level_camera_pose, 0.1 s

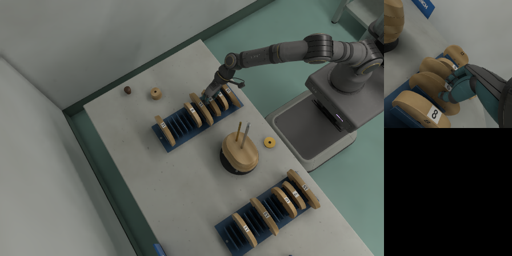R 9 1207 595, -8 100 -5, -84 -9 -53, 16, tips 13 25 105, 18 54 105, 4 54 106. Base. Camera 1302, -6 93 36, 100 6 0
R502802399492600495416491447016t500500500i500500500m500500500 B500500500

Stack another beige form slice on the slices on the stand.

R502802399492600495416491447001t500502499i500498500m500498499
